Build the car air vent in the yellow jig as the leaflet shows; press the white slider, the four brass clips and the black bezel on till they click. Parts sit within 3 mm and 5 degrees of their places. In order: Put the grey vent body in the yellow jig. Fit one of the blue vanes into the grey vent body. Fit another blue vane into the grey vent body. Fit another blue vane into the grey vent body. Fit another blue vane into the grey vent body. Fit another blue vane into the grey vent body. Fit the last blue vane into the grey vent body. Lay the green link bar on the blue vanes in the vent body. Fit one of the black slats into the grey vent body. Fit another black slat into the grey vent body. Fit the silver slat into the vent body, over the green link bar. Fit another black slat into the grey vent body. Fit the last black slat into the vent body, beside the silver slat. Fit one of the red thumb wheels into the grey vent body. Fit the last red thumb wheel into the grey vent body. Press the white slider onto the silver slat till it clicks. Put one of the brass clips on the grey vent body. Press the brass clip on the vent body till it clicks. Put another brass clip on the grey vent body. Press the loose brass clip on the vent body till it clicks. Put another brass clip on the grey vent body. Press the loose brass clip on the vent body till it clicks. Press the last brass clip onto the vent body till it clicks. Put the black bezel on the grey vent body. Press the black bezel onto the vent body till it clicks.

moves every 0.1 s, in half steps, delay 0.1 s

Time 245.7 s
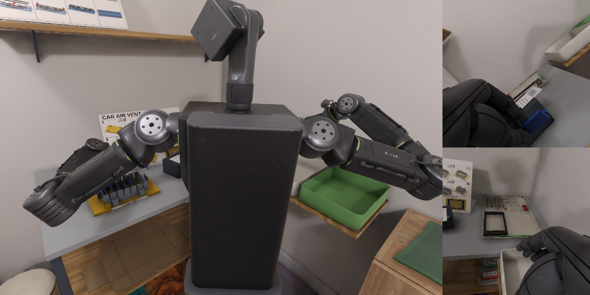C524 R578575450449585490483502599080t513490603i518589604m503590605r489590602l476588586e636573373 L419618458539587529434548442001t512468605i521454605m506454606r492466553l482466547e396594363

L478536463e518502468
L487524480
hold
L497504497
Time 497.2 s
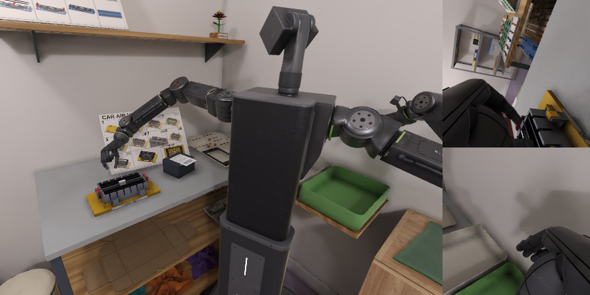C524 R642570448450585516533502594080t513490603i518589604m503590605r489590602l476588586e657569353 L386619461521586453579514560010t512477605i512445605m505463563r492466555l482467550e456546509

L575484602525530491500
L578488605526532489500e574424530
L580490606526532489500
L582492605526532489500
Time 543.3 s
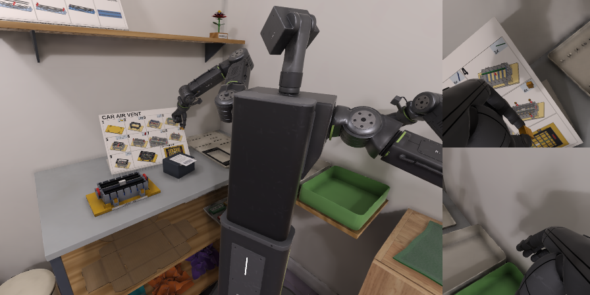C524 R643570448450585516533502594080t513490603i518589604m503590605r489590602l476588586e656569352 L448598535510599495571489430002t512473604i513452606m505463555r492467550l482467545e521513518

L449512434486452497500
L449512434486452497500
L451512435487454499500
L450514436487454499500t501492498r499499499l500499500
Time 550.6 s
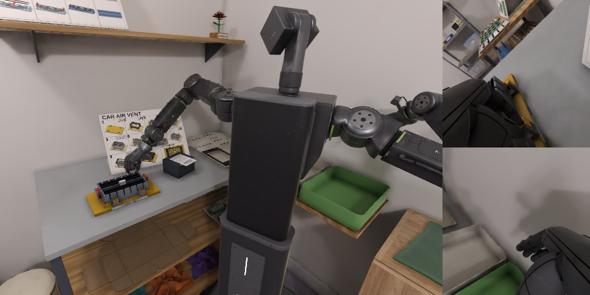C524 R643570448450585516533502594080t513490603i518589604m503590605r489590602l476588586e657569353 L402633471494600493575510565011t513477604i513445605m506463562r492467555l482468550e470543519

L501450498e522480509
L501448498e526484511
L501462498e520492508
Le509496504
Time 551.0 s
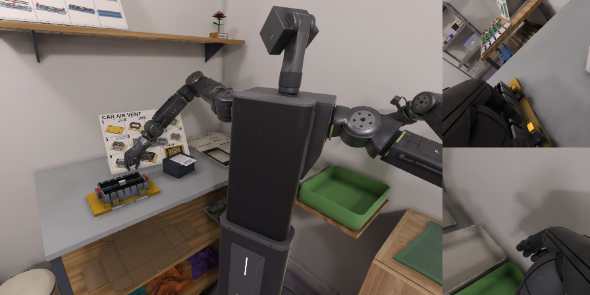C524 R643570448450585516533502594080t513490603i518589604m503590605r489590602l476588586e657569353 L402626471494600493576509565011t513477604i513444606m506463562r492467555l482468550e473540520

hold
hold
hold
hold
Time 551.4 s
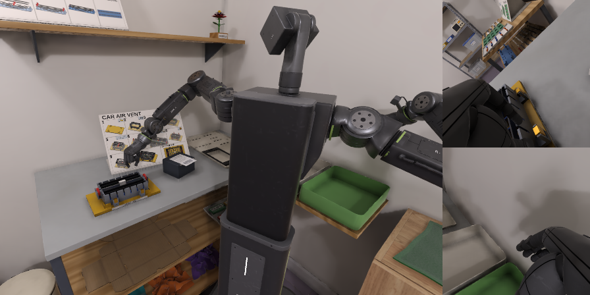C524 R643570448450585516533502594080t513490603i518589604m503590605r489590602l476588586e657569353 L402624471494600493576509565011t513477604i513444606m506463562r492467555l482468550e474539520

Lt500501500i500498500m500500501
Lt500508501i500490501m499499510
Lt500520502i501479501m498489529
Lt500528499i504473499m498469539
Lt500526498i507477498m500451532
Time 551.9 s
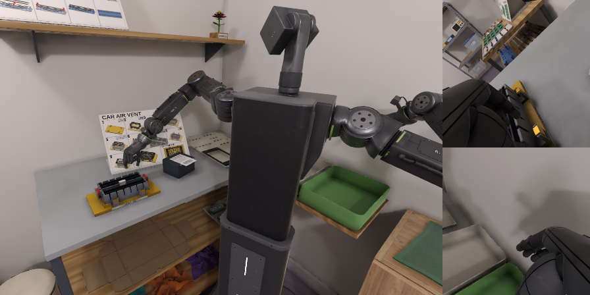C524 R643570448450585516533502594080t513490603i518589604m503590605r489590602l476588586e657569353 L402624471494600493576509565032t513489606i513430607m504460582r492467555l482468550e474539520

Li505486497m501461515
Li504494498m502474502
Lm501489499
Li501499500m501494500
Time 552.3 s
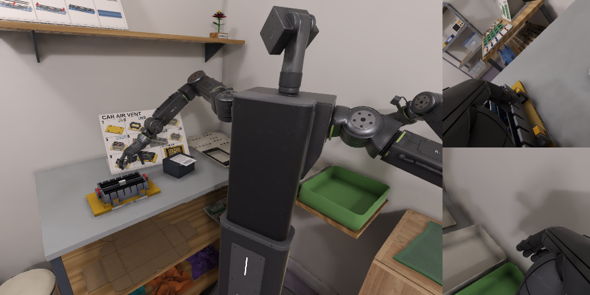C524 R643570448450585516533502594080t513490603i518589604m503590605r489590602l476588586e657569353 L402624471494600493576509565081t513510603i519412604m505414605r492467555l482468550e474539520

hold
L502496501t500493501i500506501m500504500
L508482512t500487501i500514501m500511500
L516466524500502500500t500485501i500514501m500512500
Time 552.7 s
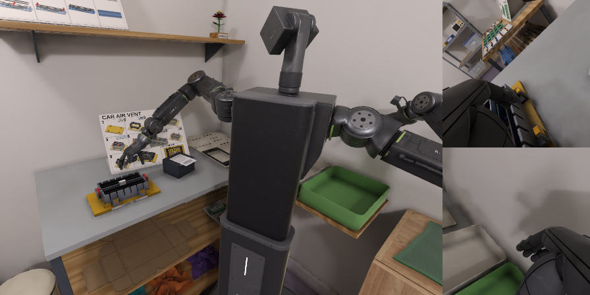C524 R643570448450585516533502594080t513490603i518589604m503590605r489590602l476588586e657569353 L403624472494600493576509565081t513507604i520415605m505412605r492467555l482468550e475539521

L519460534499512497500t500488500i500512500m500513500
L515462537495524496500t500488500i500512500m500512500
L508468538492534492500t500486500i500511500m500512500
L503472540490540492500t500485500i500512500m500512500
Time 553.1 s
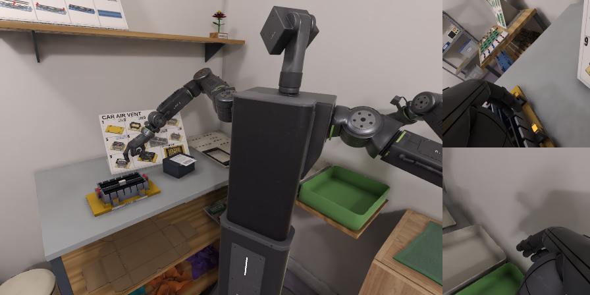C524 R643570448450585516533502594080t513490603i518589604m503590605r489590602l476588586e657569353 L406617478495599491582509556044t513488605i520433605m505430605r492467555l482468550e482534523

L502474542490544492500t500489500i500511500m500512500
L501476544490546492500t500497500i500506500m500511500
L501476546490546492500t500497500i500504500m500505500
L501474546490546492500t500498499i500503499
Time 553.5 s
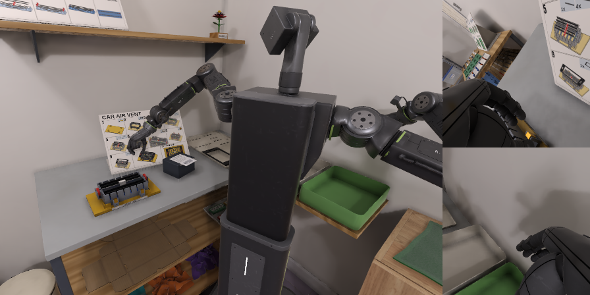C524 R643570448450585516533502594080t513490603i518589604m503590605r489590602l476588586e657569353 L406613484497599487593507535024t513479605i520443606m505442605r492467555l482468550e485531523

L503474546491546490500t501485496i499509498m500505498r500499499l500499499
L505474545491546490500t500497499i500502499m500502499r500499500l501500500
L508476544490546492500t501489497i499505499m500506498r500499499l501499499
L510476543490546492500t499507502i500496501m500498501r500500501l500500501
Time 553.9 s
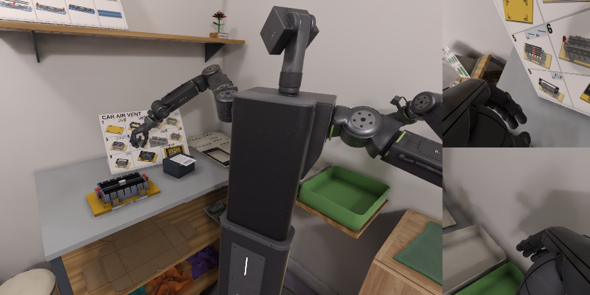C524 R643570448450585516533502594080t513490603i518589604m503590605r489590602l476588586e657569353 L407609492499598481600503509011t513471603i520448604m505446604r492466555l482467550e490532525

L516476541490546492500
L520476541490546492500
L525478538490546492500
L532476539492546492500e532486500
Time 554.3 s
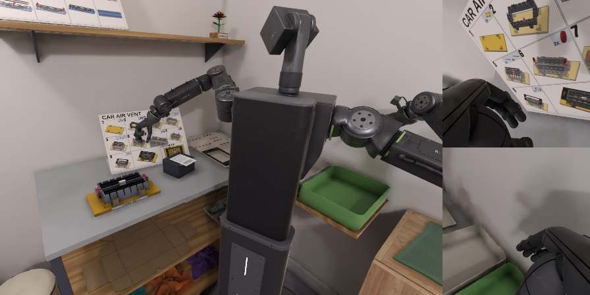C524 R643570448450585516533502594080t513490603i518589604m503590605r489590602l476588586e657569353 L409605500497597476598498482019t512476604i519445605m505444605r492466555l482467550e496532526

L540476540495546491500
L546474541495546491500
L553474539496546494500
L559474540496548494500
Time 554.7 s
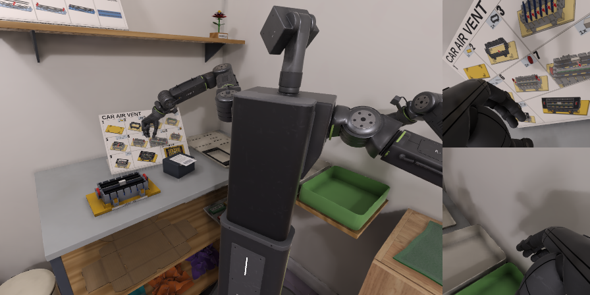C524 R643570448450585516533502594080t513490603i518589604m503590605r489590602l476588586e656568352 L416601507494596473589493456020t512477604i519445605m505444605r492466555l482467550e503530526

L566476538496548494500
L572476536496548494500
L577476534497546492500
L580478533497546492500
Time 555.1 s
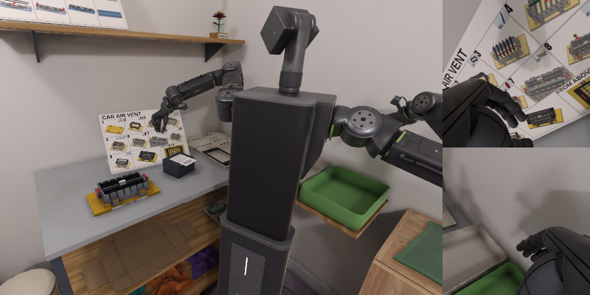C524 R643570448450585516533502594080t513490603i518589604m503590605r489590602l476588586e656568352 L428597513489596473573489433020t512477604i519445605m505444605r492466555l482467550e513527525

L580478533497546492500e560470479
L579478535497546492500e557470476
L579476535497548492500e558470474
L575476533496546494500e554476473
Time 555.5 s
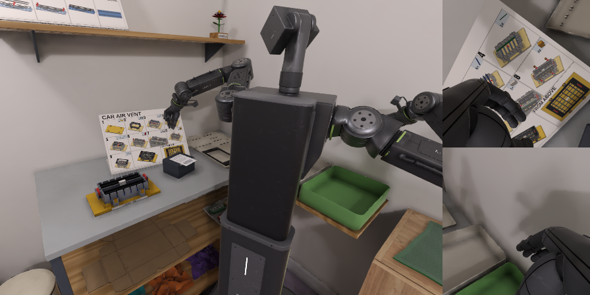C524 R643570448450585516533502594080t513490603i518589604m503590605r489590602l476588586e656569352 L441593520485596474552485416020t512477604i519445605m505444605r492466555l482467550e524523522

L566480529496540494500e547478474
L554484522496532494500
L531490513498520495500
hold
